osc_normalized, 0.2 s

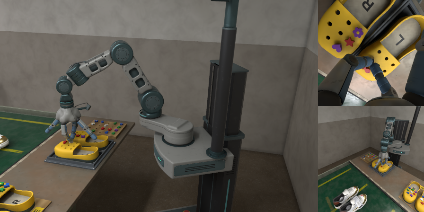R 554 -134 78, 0 0 -100, 48 88 0, 0, tips 0 -9 158, 124 0 138, 0 10 158, -124 0 138. Base. Camera 451 1114 722, -24 -90 -37, -97 25 2

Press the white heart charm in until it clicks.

[0.000, 0.000, -0.007, 0.000, 0.000, 0.000, 1.00, 0.000, 0.000, 0.000, -0.007, 0.000, 0.007, 0.000, -0.015, -0.007, 0.000, 0.000, 0.000, 0.000, 0.000, 0.000]
